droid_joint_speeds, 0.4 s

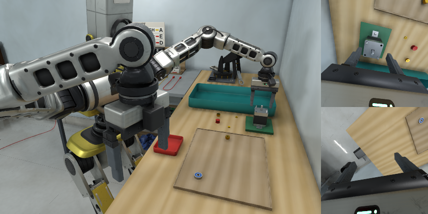R joints 125 44 -101 83 -67 107 -141, 462 -257 1099, 0 0 -100, 0 100 0, 110. L joints -36 121 9 73 125 -72 101, 426 539 918, 0 0 -100, -93 -36 0, 71. Torso joints 338. Base. Camera 732 -503 1369, -60 68 -42, 75 66 -3

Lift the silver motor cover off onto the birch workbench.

[0.00, 0.00, 0.00, 0.00, 0.00, 0.00, 0.00, 0.00, -0.23, -0.01, 0.07, -0.07, 0.02, 0.14, -0.04, 0.35, 0.000, 0.000, 0.000, 0.000]
